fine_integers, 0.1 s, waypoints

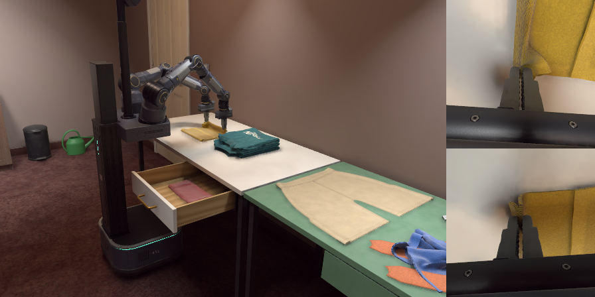R 594 -101 843, 5 1 -100, -100 1 -5, 4. L 598 131 843, 5 0 -100, -100 1 -5, 3. Base. Camera -693 -1946 1491, 54 77 -33, 82 -56 2
59391,-10146,84348,-21812,22029,-510,431,59776,13086,84347,-21875,22043,-541,255,0,0,0

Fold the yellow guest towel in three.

55238,-10022,85463,-21295,21486,-1695,148,55562,13101,85507,-21342,21483,-1717,0,-13,-27,-1
